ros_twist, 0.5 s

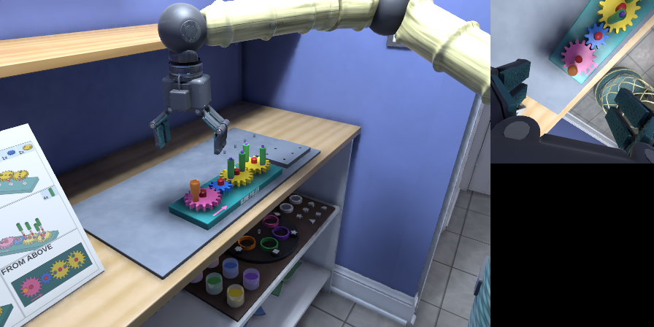R 735 19 184, 0 -1 -100, -89 -45 0, 112. Base. Camera 215 474 491, 57 -69 -45, -77 -64 0

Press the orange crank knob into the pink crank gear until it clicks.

twist: {linear: {x: 0.000, y: 0.000, z: 0.009}, angular: {x: 0.00, y: 0.00, z: 0.00}}
gripper: {position: 0.112}
cmd_vel: {linear: {x: 0.000, y: 0.000}, angular: {z: 0.000}}
